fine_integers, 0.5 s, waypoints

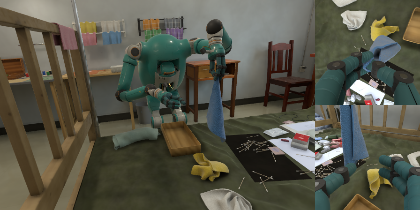R 594 -68 290, 83 51 -21, 52 -85 1, 36, tips 0 -27 145, 12 26 146, -12 26 146. L 721 71 439, 37 -11 -92, -93 -13 -36, 0, tips 0 3 144, 12 1 146, -12 -1 146. Base. Camera 1448 -365 597, -93 19 -32, 22 97 -6
59364,-6772,28979,-21254,-6123,-17270,3596,0,-2703,14504,1151,2618,14639,-1152,2589,14643,72112,7083,43913,-21800,19487,-5276,0,0,316,14395,1152,111,14562,-1152,-73,14627,0,0,0

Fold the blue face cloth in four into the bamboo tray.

59364,-6767,28981,-21252,-6123,-17272,3671,0,-2711,14501,1151,2629,14635,-1152,2672,14634,72108,7081,43926,-21829,19470,-5277,9,0,-2355,12547,1152,2270,13175,-1152,2078,13247,0,2,0
